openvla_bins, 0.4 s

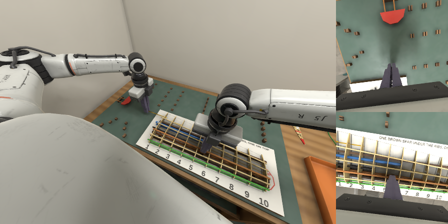R 142 146 443, -1 66 75, 90 33 -28, 0. L -117 -12 616, 0 67 75, 43 -68 60, 3. Base. Head 34 49. Camera 503, 0 -66 -75

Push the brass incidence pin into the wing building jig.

128 128 128 128 128 128 0 156 138 119 129 128 128 11 128 128 128 128 128
